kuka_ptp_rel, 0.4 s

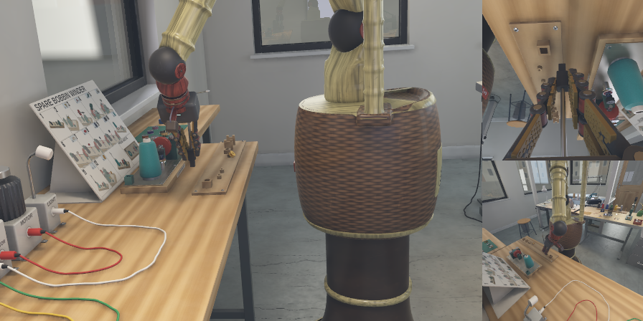R joints -45 12 50 84 -31 59 147, 433 228 114, 8 -53 -84, 99 16 0, 17. Torso joints 250. Base. Camera -77 1525 471, 27 -92 -28, -96 -26 -7

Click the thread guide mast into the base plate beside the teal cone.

PTP_REL {A1 5.48, A2 7.60, A3 -5.81, A4 -9.73, A5 -0.06, A6 4.83, A7 -8.33}
GRIP(8.8)
